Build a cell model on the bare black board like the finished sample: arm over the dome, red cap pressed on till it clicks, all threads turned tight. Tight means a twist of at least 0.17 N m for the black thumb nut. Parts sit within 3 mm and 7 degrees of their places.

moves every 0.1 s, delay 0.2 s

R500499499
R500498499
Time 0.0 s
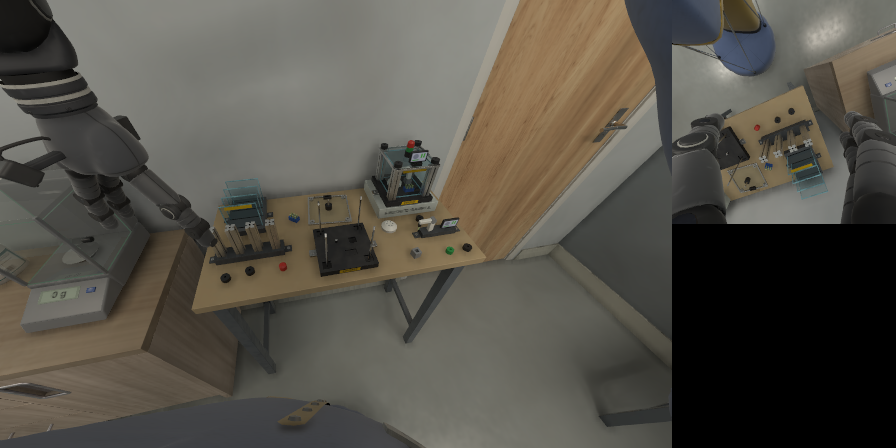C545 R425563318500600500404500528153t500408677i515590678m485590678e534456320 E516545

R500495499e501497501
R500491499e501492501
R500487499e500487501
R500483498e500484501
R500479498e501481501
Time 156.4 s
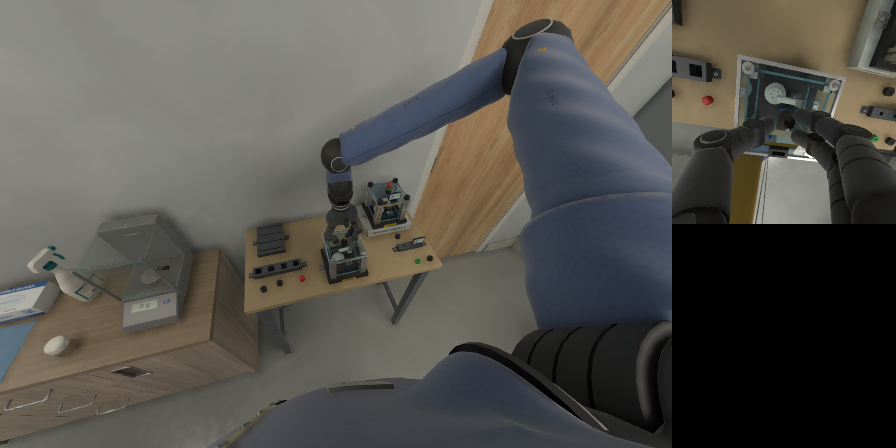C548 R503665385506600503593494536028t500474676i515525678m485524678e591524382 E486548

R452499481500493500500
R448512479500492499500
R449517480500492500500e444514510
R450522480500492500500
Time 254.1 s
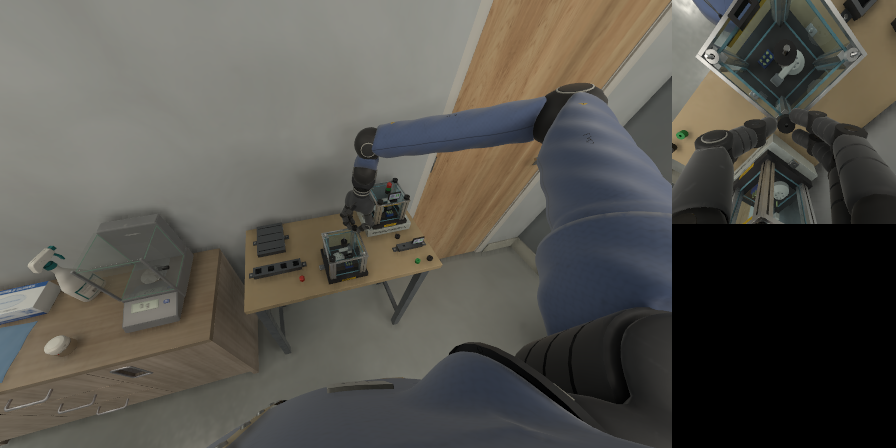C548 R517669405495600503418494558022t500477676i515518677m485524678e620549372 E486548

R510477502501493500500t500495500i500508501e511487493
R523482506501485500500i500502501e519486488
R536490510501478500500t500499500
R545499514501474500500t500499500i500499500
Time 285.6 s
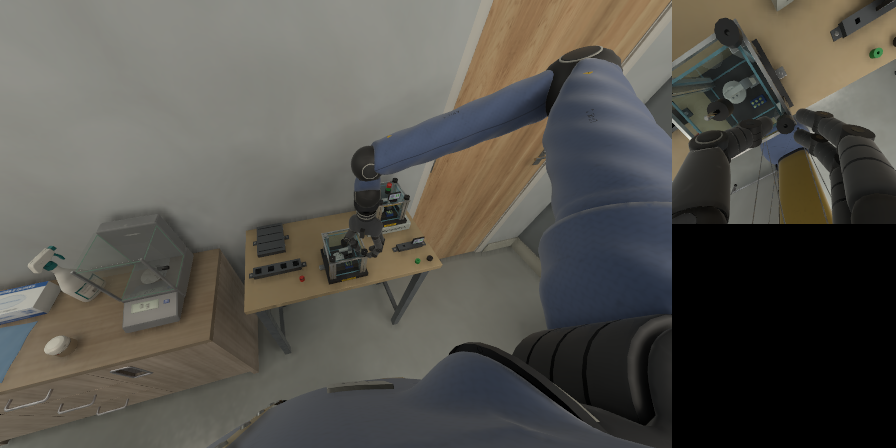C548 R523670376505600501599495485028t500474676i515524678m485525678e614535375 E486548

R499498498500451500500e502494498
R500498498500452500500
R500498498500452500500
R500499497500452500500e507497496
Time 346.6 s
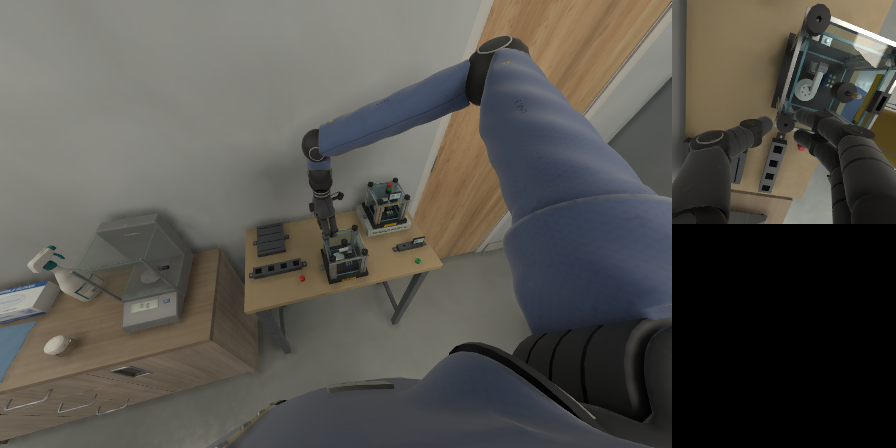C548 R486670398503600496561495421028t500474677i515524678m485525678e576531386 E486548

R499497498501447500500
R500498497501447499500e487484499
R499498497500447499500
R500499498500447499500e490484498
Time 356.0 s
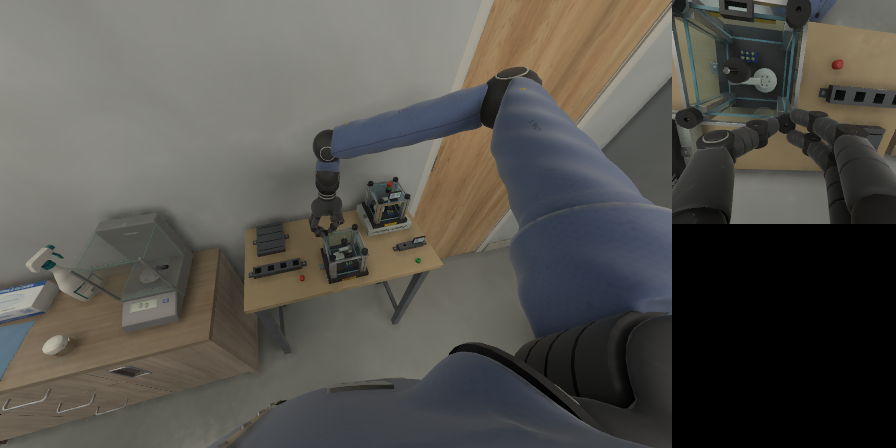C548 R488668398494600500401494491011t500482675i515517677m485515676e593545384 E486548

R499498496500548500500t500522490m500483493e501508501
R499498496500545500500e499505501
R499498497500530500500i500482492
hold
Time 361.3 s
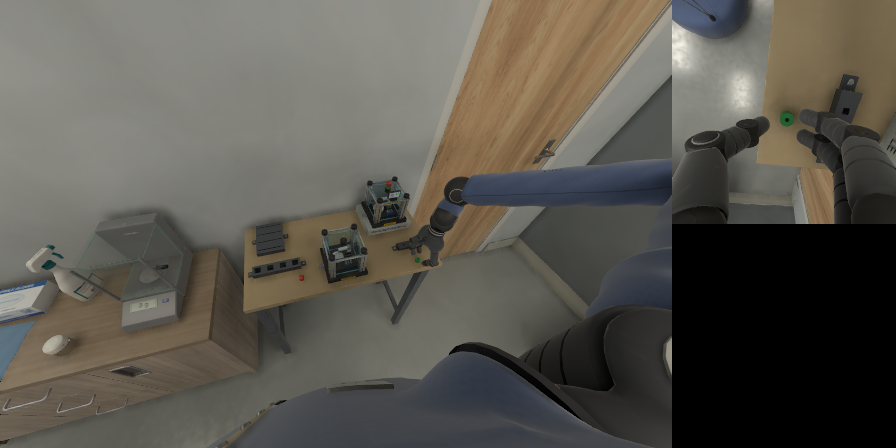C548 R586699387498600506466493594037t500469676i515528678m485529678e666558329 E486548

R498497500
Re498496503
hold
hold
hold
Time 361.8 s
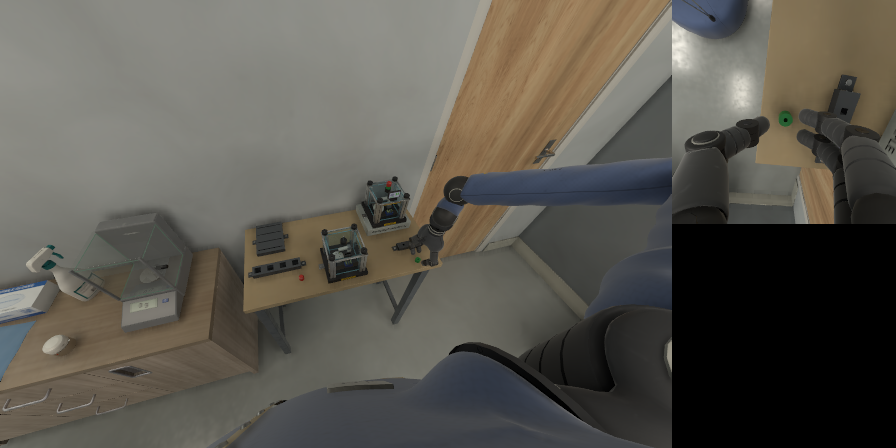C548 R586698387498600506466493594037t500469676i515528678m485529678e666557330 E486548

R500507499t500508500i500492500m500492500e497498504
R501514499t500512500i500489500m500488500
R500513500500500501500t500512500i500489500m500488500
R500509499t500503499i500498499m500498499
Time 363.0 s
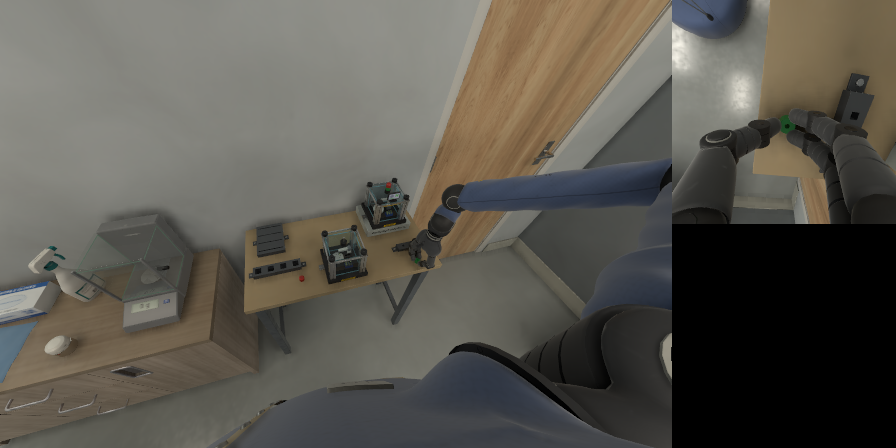C548 R587706387497600506466493594007t500485675i515515677m485514677e665560332 E486548

Rt500515494i500488496m500488496
Rt500514494i500489496m500489496
Rt500513494
R499497498t500512495m500490496
R499488498i500490497
R496476499t500511495
R487465499500499500500m500491496
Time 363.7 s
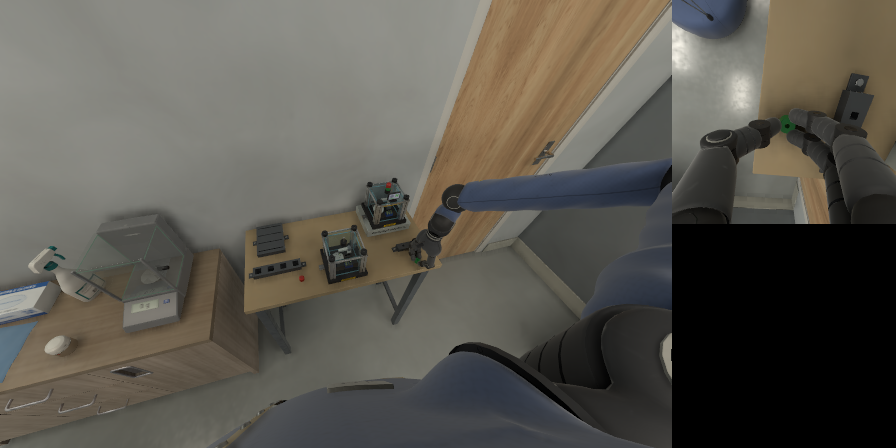C548 R587706387497600506466493594008t500485675i515515677m485515677e665560331 E486548

R475459499500498500500t500511496i500491497e497487506
R467459498500497499500t500510496m500492497
R461460499500496499500
R458463498500496500500i500492497
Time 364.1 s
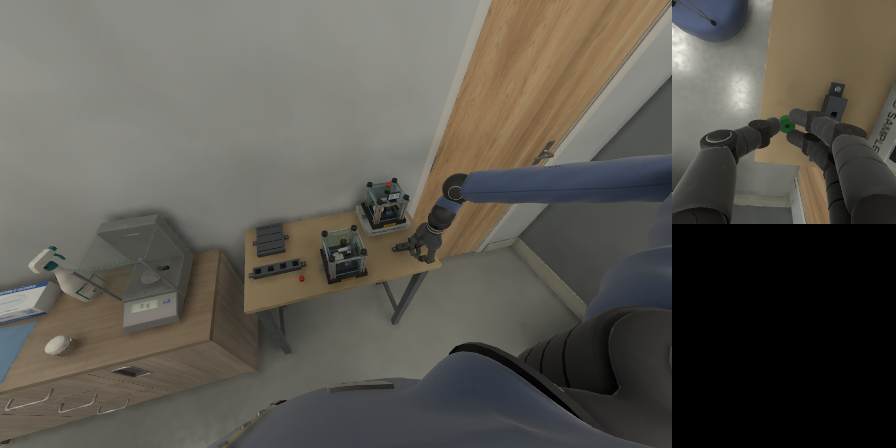C548 R580691387496600507465492593008t500485675i515515677m485515677e664554333 E486548

R457465498500496500500e481488524
R457467498499496500500t500509496e477487527
R455467499499496500500
R454469498500496500500m500493497
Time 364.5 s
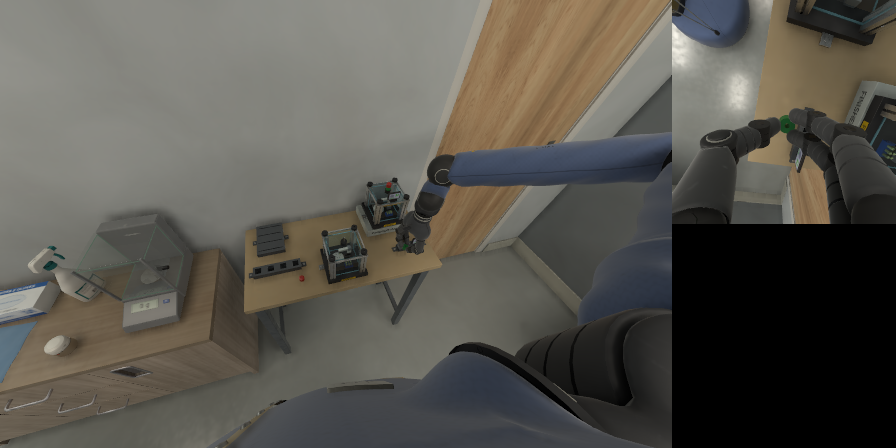C548 R563676386496600507459492591008t500485676i515515677m485515677e656549343 E486548

R454471498500496500500e470487528
R452472498500496500500e468483529
R452473498500496500500
R451474497500495500500
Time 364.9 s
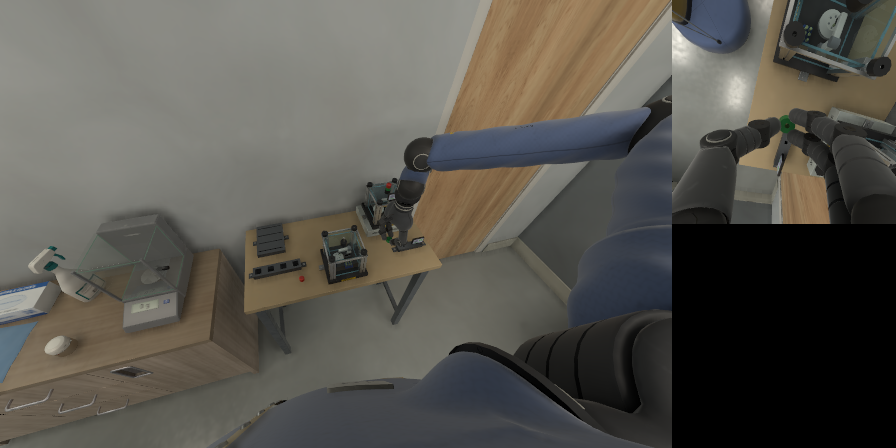C548 R544664386496600507454492588008t500485675i515515677m485515677e643543355 E486548

R450477498500495500500
R450481498500495500500e459488526
R449486498500495500500e458489525
R455496498500496500500
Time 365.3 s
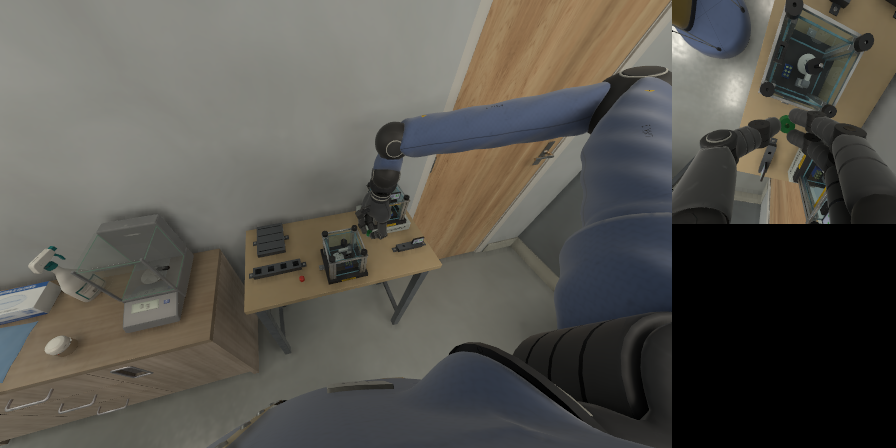C548 R524654386496600507448492585008t500485675i515515677m485515677e627538368 E486548

R464506498500497500500
R479516498
R492518498
R499512498
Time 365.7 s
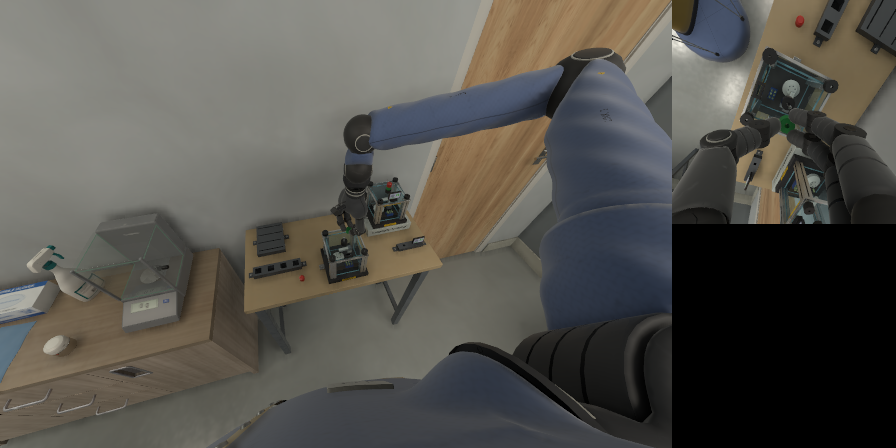C548 R507654386496600507443492582008t500485675i515515677m485515677e612538376 E486548

hold
hold
hold
hold
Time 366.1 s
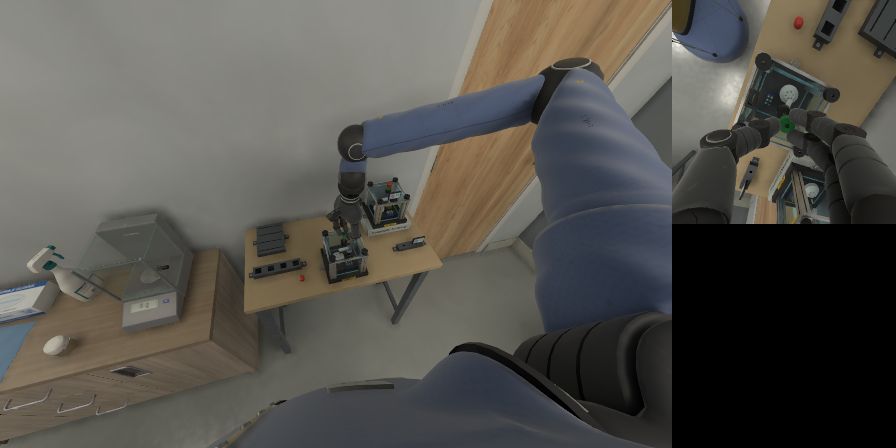C548 R506658385495600507443492582008t500485675i515515677m485515677e611540376 E486548

hold
hold
hold
hold
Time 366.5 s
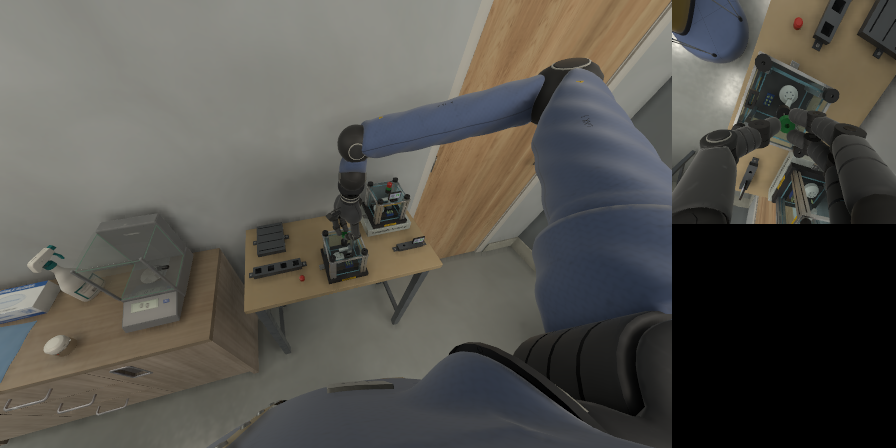C548 R506658386495600507443492582008t500485675i515515677m485515677e612540376 E486548

R500499498
hold
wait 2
R499501497500500501500
R498503497499500501500
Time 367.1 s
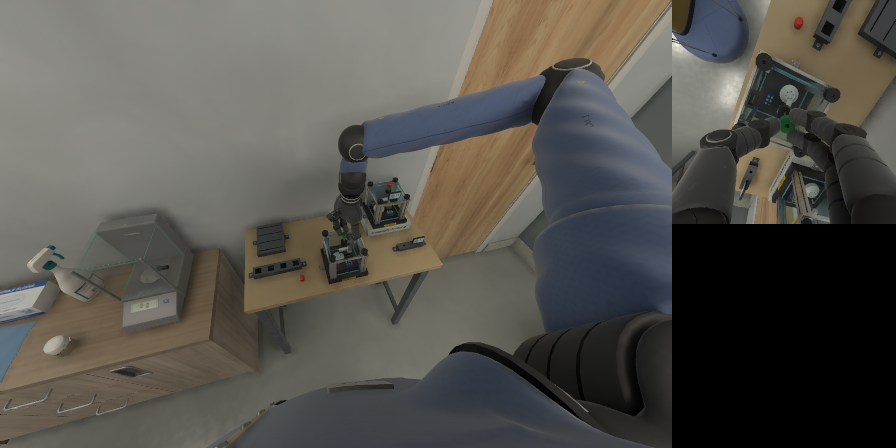C548 R506658385495600507443492582008t500485675i515515677m485515677e612540376 E486548

R499504498
R500503500
R500503500
R499503499t500510496i500491496
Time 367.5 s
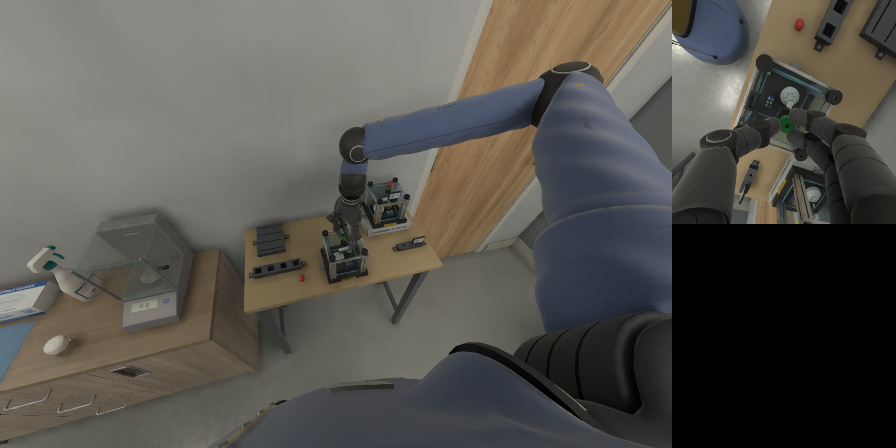C548 R506660385494600506443492582008t500485675i515515677m485515677e613542376 E486548

hold
hold
R500499498t500511496m500492497
Ri500490496m500491497
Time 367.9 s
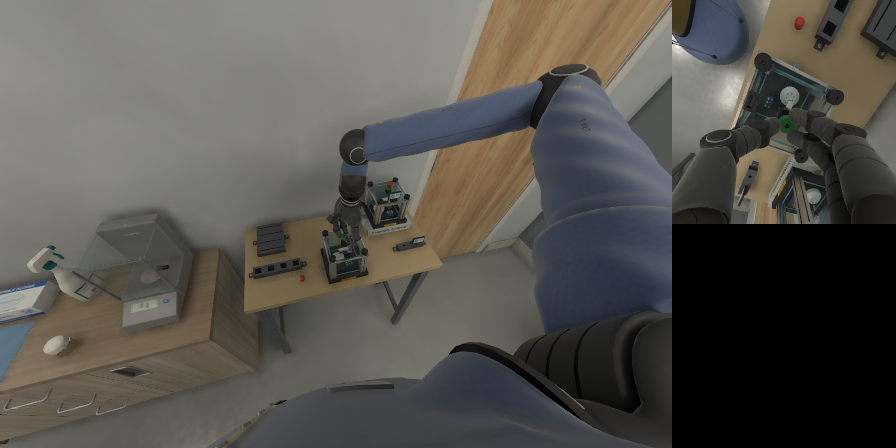C548 R506661385494600506443492582008t500485675i515515677m485515677e612542376 E486548

hold
hold
R499505499e501502500
R499510498e499505501
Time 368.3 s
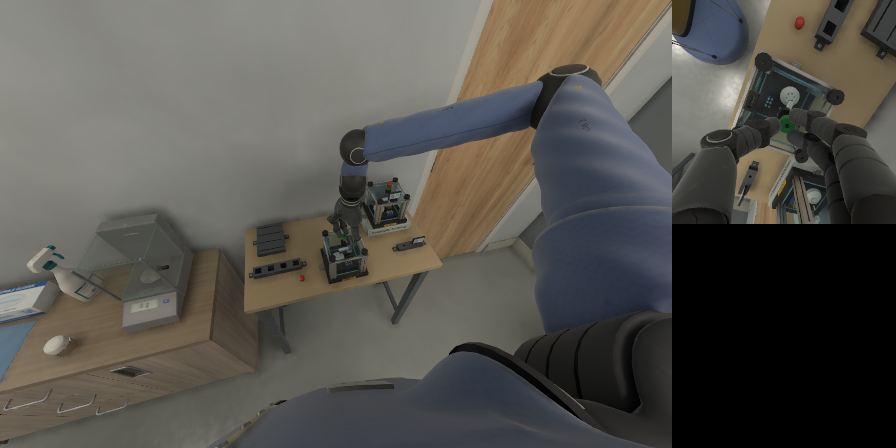C548 R506661385494600506443492582008t500485676i515515677m485515677e613543376 E486548

R499511498t500509496i500491497m500492498
R499508498m500492497
R499504498i500492497
Rt500508497m500493497
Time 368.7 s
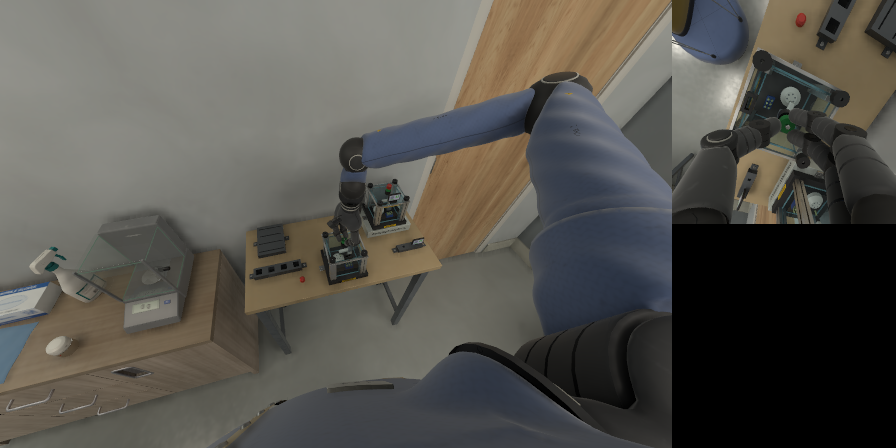C548 R506668385494600505443492582008t500485676i515516677m485515678e612546376 E486548

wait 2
Rt500504499i500496499m500496499
R499498498t500500499i500499500m500499500
Rt500499500i500502500m500501500
R499497498t500497500i500503500m500503500
R499488498t500496500i500504500m500504500
R497478498500499500500t500491500i500508500m500508500
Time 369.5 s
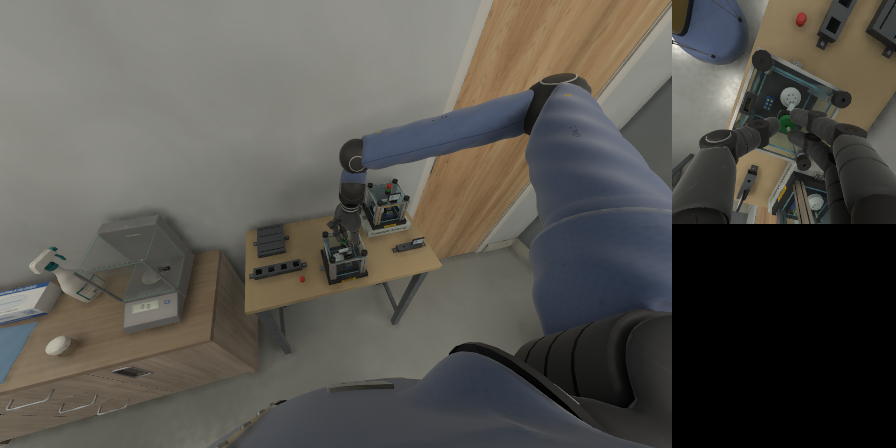C548 R506668385494600506443492582011t500483676i515517678m485517678e612546376 E486548

R489475494500496500500t500489500i500510500m500512499
R479481490500492500500m500509500
R465493484500488499500m500505500e470495513
R456505480501486499500t500498500e458503517
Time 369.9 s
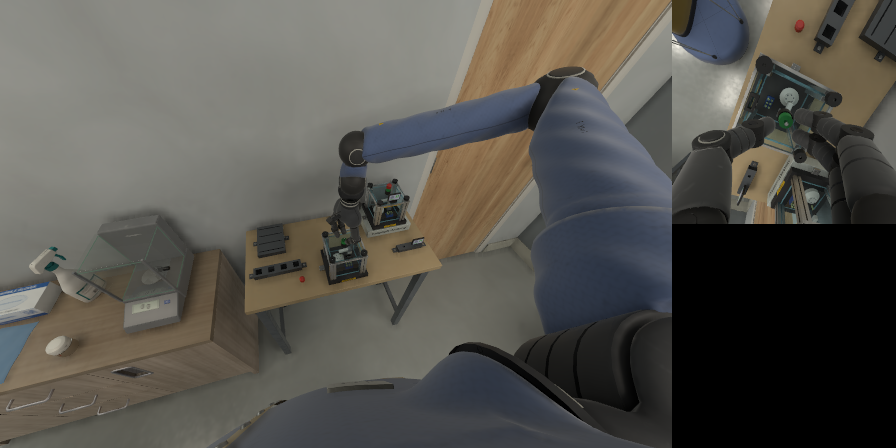C548 R503660384494600506440492580031t500473676i515526678m485526678e609542378 E486548

R453516479501484499500e454511517
R455523480500484500500e454515515
R459530480500486500500
R463531482501487500500
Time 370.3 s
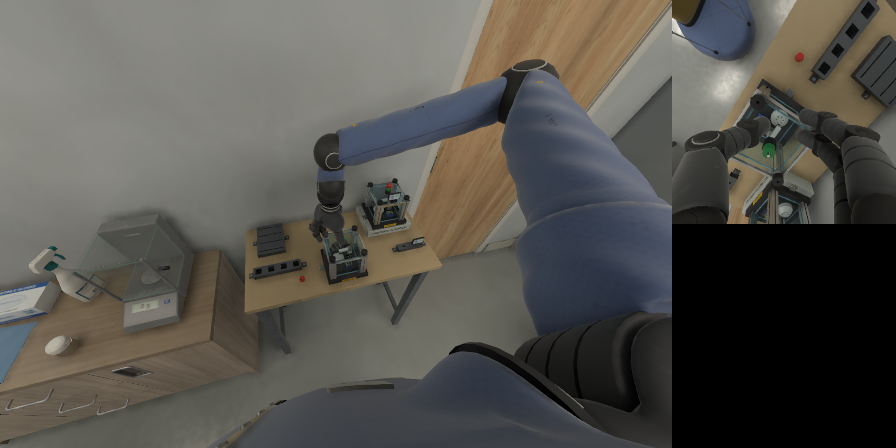C548 R486663376494600505424492565037t500470676i515529678m485529678e589544385 E486548

R467539482501488500500
R470541485500489500500e467530505
R475545488500492500500e472531503
R481546491501494500500e478532501
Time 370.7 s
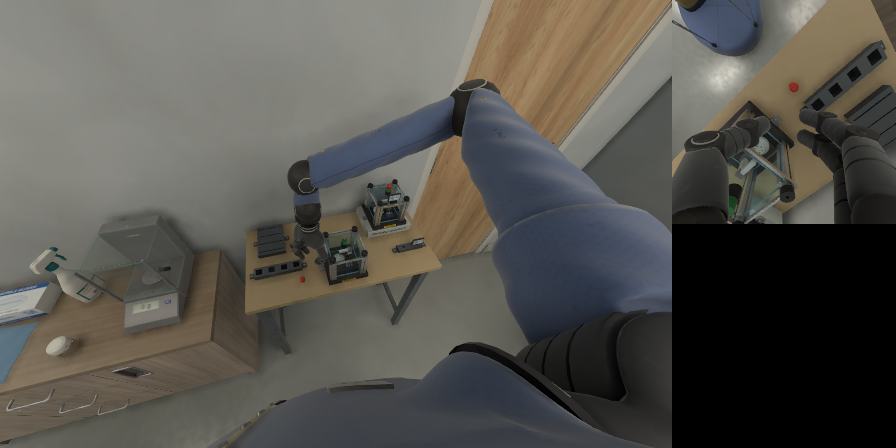C548 R470680369494600504413493550037t500470676i515529678m485529678e571557389 E486548

R489540494501496501500e489531498
R496530497e499522498
R499516499e502514498
Re503506499
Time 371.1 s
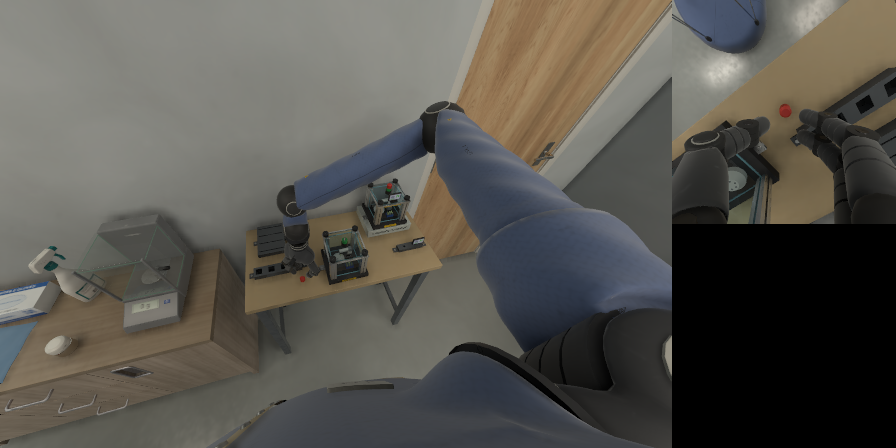C548 R464697366494600503410493542037t500470676i515529678m485529678e563568389 E486548

R499498499
hold
hold
hold
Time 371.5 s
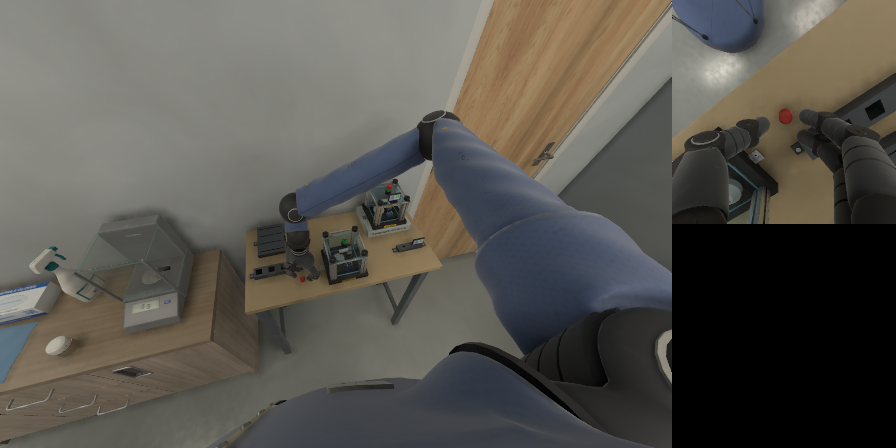C548 R463700366493600503410493542037t500470676i515529678m485529678e563569389 E486548

hold
R499509500t500503500i500497500m500497500
R499518500t500511500i500489500m500489500
R499518499i500489500m500489500
R499511498t500511500i500489500m500489500
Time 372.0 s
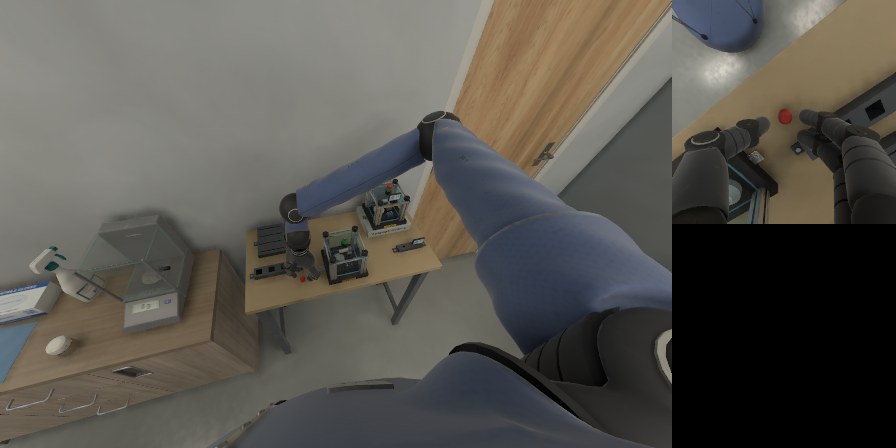C548 R463703367493600504410493542033t500472676i515527678m485528678e563572388 E486548

R499505499500500500500t500505499i500496499m500496499
R500502498t500499500i500500501m500498500
Rt500505499i500495499m500496499
Rt500514495i500487496m500488496
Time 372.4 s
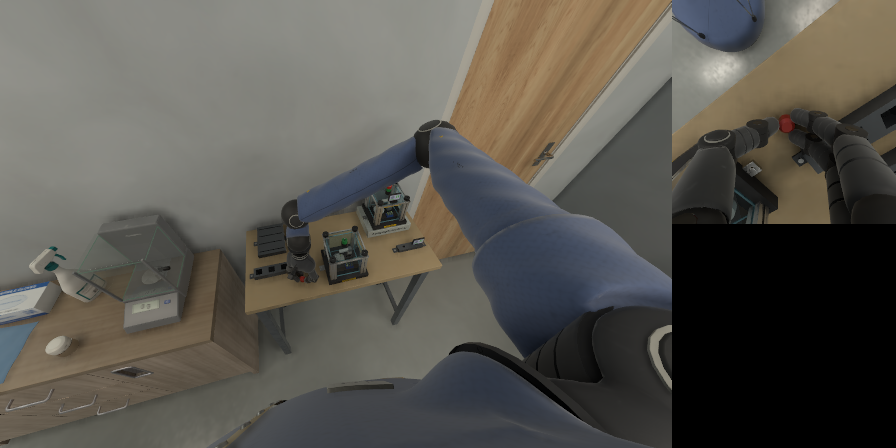C548 R463707367493600503410493542013t500482676i515518678m485517678e563574388 E486548

Rt500523490i500480492m500482493
R499500499i500482492m500483493
Rt500519491i500483493m500484494
Rt500517493i500485494m500486495
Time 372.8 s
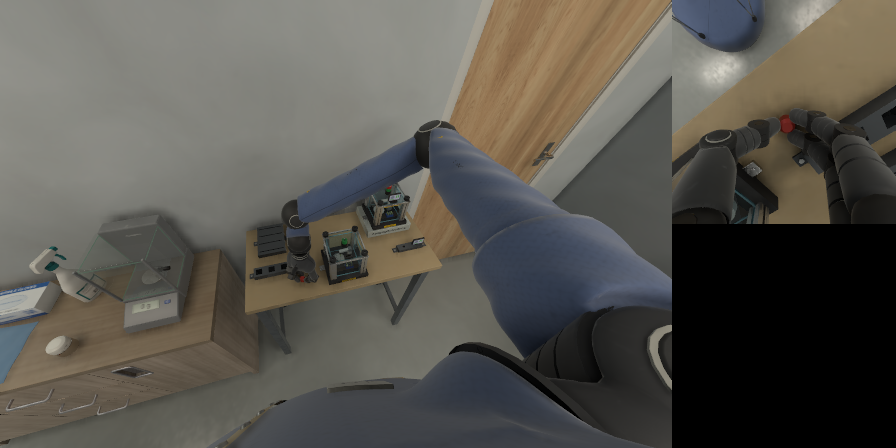C548 R463708367493600503410493542008t500485675i515516678m485515677e563574388 E486548

Rt500516493i500486494m500487495
Rt500515494i500487495m500488496
Rt500514494m500489496
R500498498t500513495i500488495
R500489498m500490496
R500477499t500512495i500489496e503484502
R502463500e505473503
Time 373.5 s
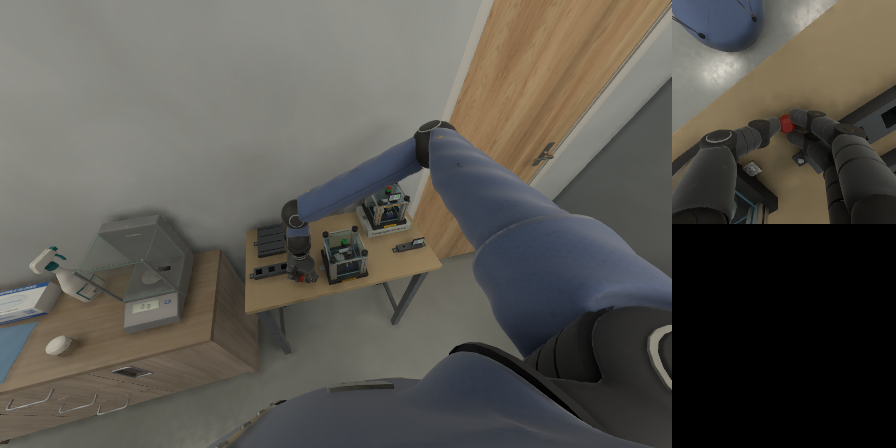C548 R463707367493600503410493542009t500484676i515516678m485515678e563574388 E486548

R505454501t500512495i500490496m500491496e512468503
R510450504m500491497e518468501
R517450507t500511495e525467499
R522453509
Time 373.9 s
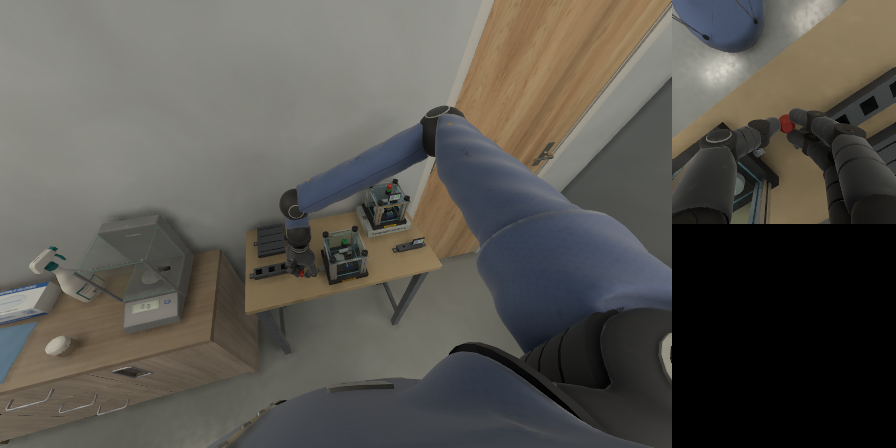C548 R465691367493600504410492542009t500484676i515516678m485515678e568561389 E486548

R526457511
R530459513e540471492
R532461514e542472491
R535465515500500500500e545476487
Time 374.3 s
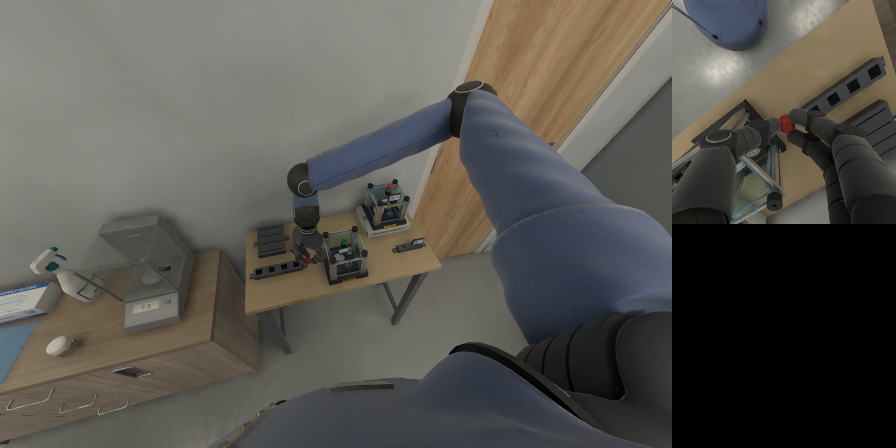C548 R475673372493600504410492542009t500484676i515516678m485515678e582548387 E486548

R537467517e548478485
R540476516e549487483
R541478519e546488482
R538492515e541497483
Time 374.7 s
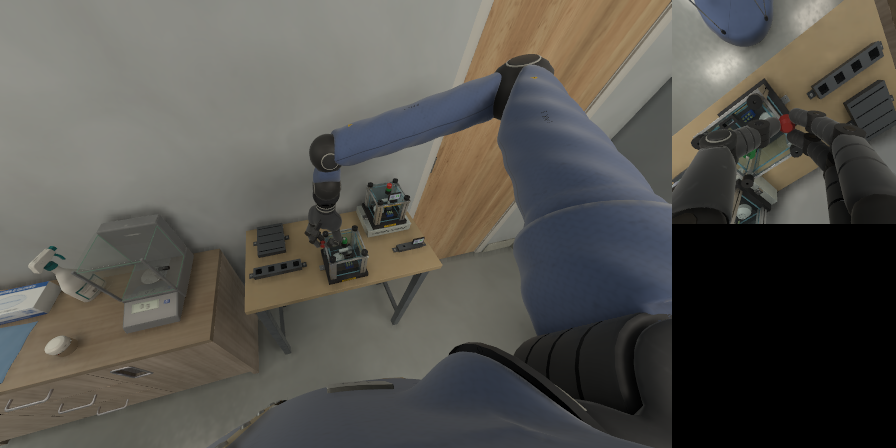C548 R491658379492600504410491542009t500484676i515516678m485515678e601538380 E486548

R531502514500501500500e534503485
R518512508
R507514503
R501510500
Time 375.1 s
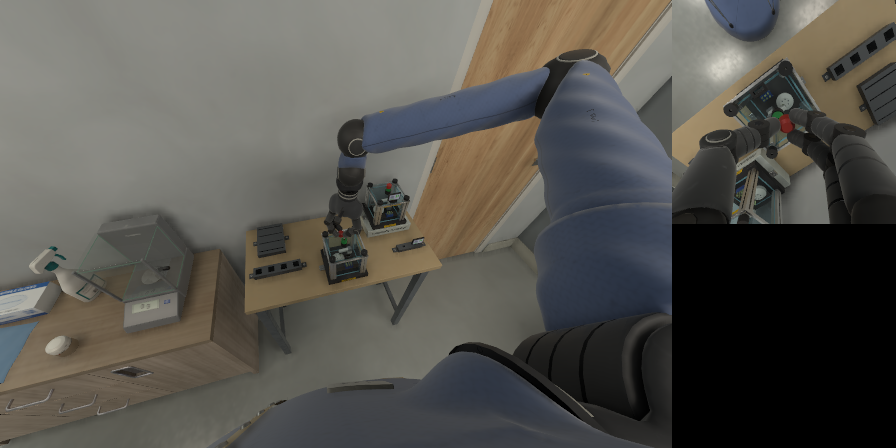C548 R505656386492600504410491543009t500484676i515516678m485515678e614538375 E486548

R499503499
hold
hold
hold
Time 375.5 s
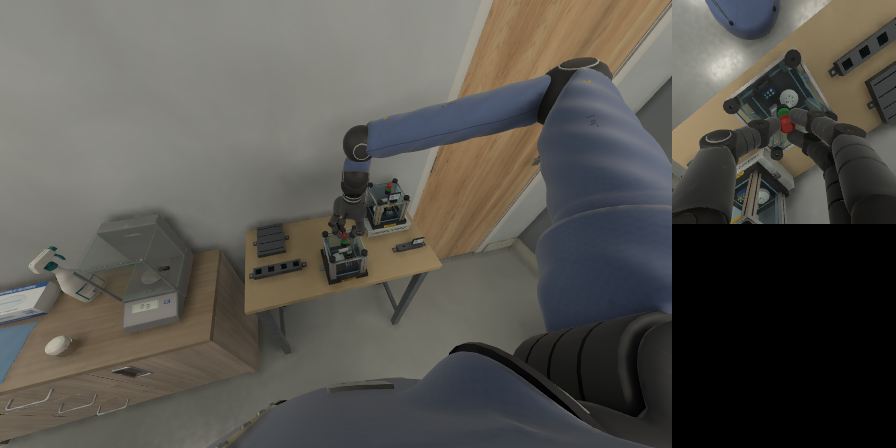C548 R506660386492600504410491543009t500484676i515516678m485515678e614540375 E486548

hold
hold
hold
hold
R499501498
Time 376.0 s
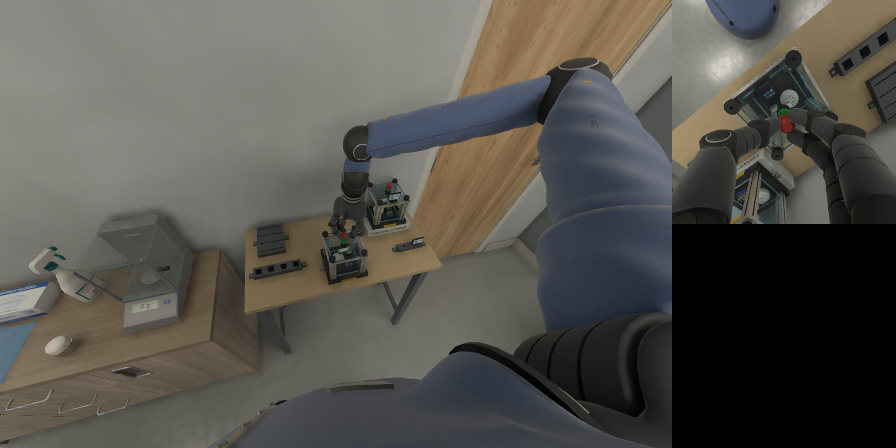C548 R506660386492600504410491543009t500484676i515516678m485515678e614540375 E486548

R499503498501500499500
R499504499
R499503499
R499503499
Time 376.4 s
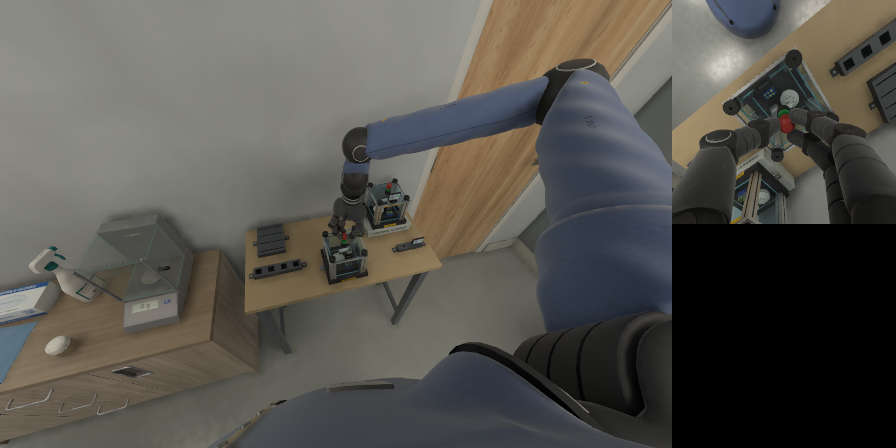C548 R506661386493600505410492543009t500484676i515516678m485515678e613540375 E486548

R499503499
hold
hold
R499499498
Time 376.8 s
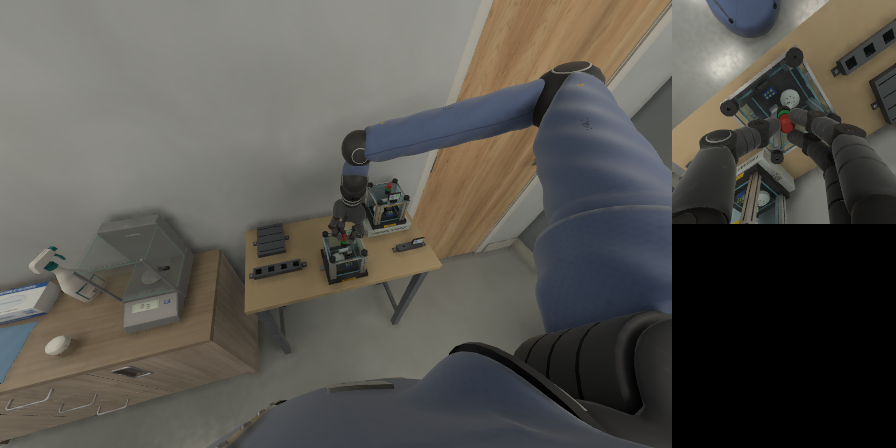C548 R506663386493600505410492543009t500484676i515516678m485515678e613542376 E486548

hold
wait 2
R499500499t500518492i500484493m500485494
R499501499t500524488i500479490m500481491
R499502498m500481491
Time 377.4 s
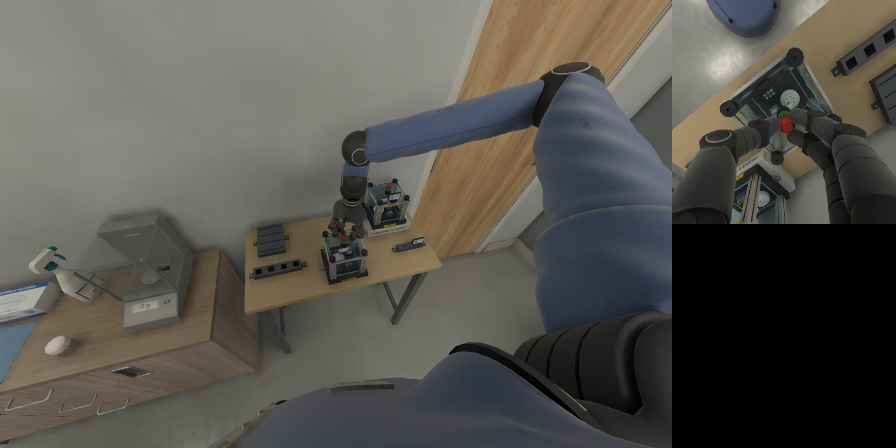C548 R506663386493600505410492543009t500484676i515516678m485515678e613542376 E486548

R499503498t500525488
R499504498t500524488i500479491m500481492
R499505498
hold
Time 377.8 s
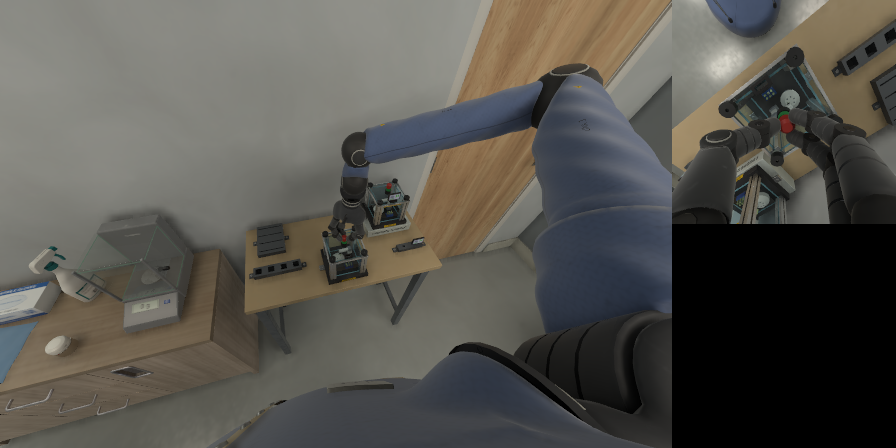C548 R506664386493600505410492543007t500485675i515515677m485514677e613543376 E486548

hold
R499501499
R499498499
R499496499
R499495499
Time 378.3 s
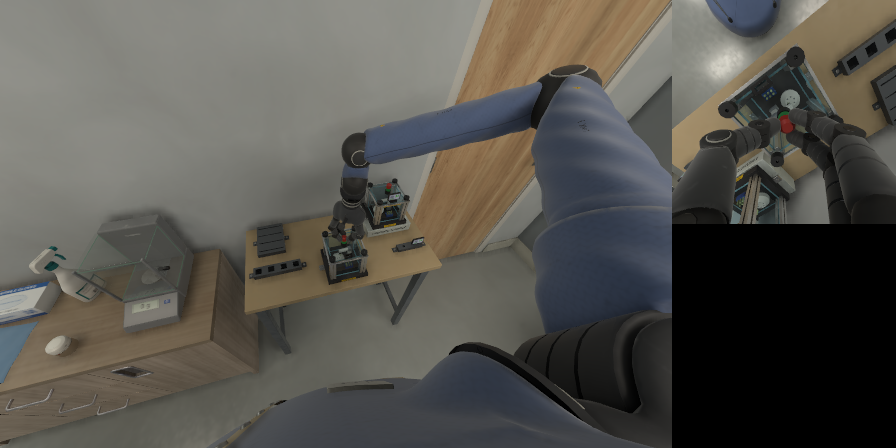C548 R506664386493600505410492543007t500485675i515515677m485514677e613543376 E486548

hold
R499495498
hold
hold
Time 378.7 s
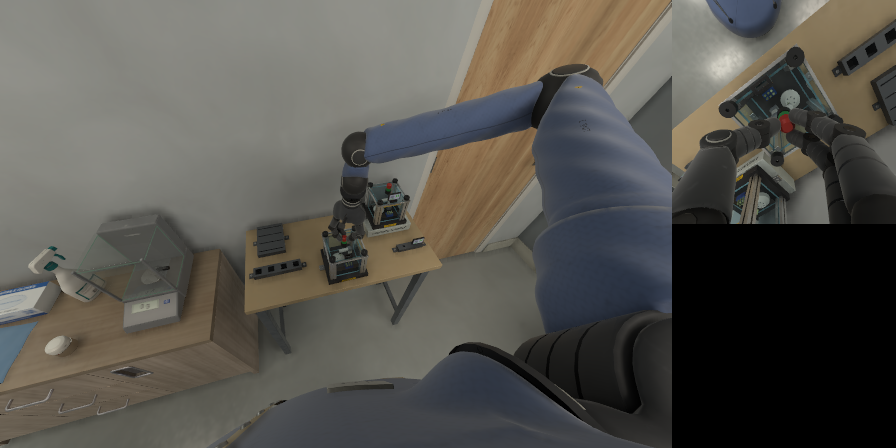C548 R506664386493600505410492543008t500485675i515515678m485514677e613542375 E486548

R499495499t500518492i500484493m500486494
R499494499t500506498i500494498m500495498
Rt500499500i500501500m500501500e501497499
R499493498t500498500i500502500m500502500
R499485498t500498499i500503499m500503499
R502478499500498500500t500497499i500504499m500504499
